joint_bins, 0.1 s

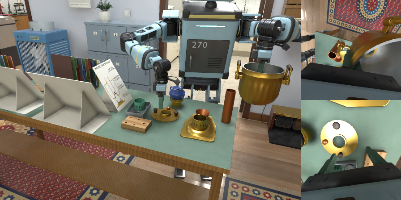R joints 88 48 -94 98 79 -77 141, 466 -264 906, 0 1 -100, 100 0 0, 90. L joints 106 29 -84 77 92 -98 -54, 550 179 1114, 1 0 -100, 98 -21 1, 5. Torso joints 503. Base. Camera 1571 -201 1458, -89 -10 -44, -11 99 0

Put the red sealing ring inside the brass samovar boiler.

128 131 128 130 128 129 128 210 128 128 128 128 128 128 128 0 128 128 128 128
